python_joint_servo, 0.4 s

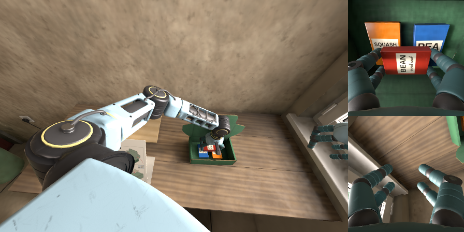R joints 98 42 -96 85 88 -80 -50, 585 -207 310, 21 2 -98, -6 100 1, 44, tips 19 -30 131, 19 30 131, -19 30 131, -19 -30 131. L joints 67 22 -101 73 70 -66 7, 500 109 36, 5 4 -100, -62 78 0, 74, tips 19 45 131, 19 -45 131, -19 -45 131, -19 46 131. Torso joints 808. Base. Head 40 50. Camera 114 49 703, 49 41 -77, 64 -77 0
right.servo_j([1.707, 0.725, -1.669, 1.476, 1.540, -1.403, -0.870])
right.gripper.move(0.044)
right.move_thumb(0.019, -0.030, 0.131)
right.move_index(0.019, 0.030, 0.131)
right.move_middle(-0.019, 0.030, 0.131)
right.move_ring(-0.019, -0.030, 0.131)
left.servo_j([1.177, 0.388, -1.767, 1.279, 1.219, -1.154, 0.120])
left.gripper.move(0.074)
left.move_thumb(0.019, 0.045, 0.131)
left.move_index(0.019, -0.045, 0.131)
left.move_middle(-0.019, -0.045, 0.131)
left.move_ring(-0.019, 0.046, 0.131)
torso.move(0.808)
base.move(0.000, 0.000, 0.000)
head.move(0.697, 0.873)

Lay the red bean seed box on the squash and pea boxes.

right.servo_j([1.707, 0.725, -1.669, 1.477, 1.539, -1.403, -0.869])
right.move_thumb(0.019, -0.030, 0.132)
right.move_index(0.019, 0.031, 0.131)
left.servo_j([1.211, 0.421, -1.756, 1.344, 1.229, -1.190, 0.135])
left.gripper.move(0.079)
left.move_thumb(0.019, 0.048, 0.131)
left.move_index(0.019, -0.049, 0.131)
left.move_middle(-0.019, -0.048, 0.131)
left.move_ring(-0.019, 0.049, 0.131)
head.move(0.695, 0.873)
